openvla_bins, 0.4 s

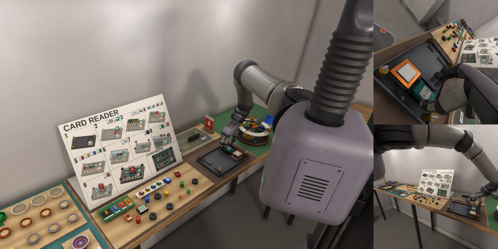R 190 94 1194, -6 85 52, -74 31 -60, 38, tips 13 14 105, 20 65 106, 5 65 105, -8 34 55. Base. Camera 724, 6 -85 -52

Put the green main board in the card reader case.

129 115 119 128 128 128 121 128 128 128 128 128 128 128 128 128 128 128 128 128 128 128
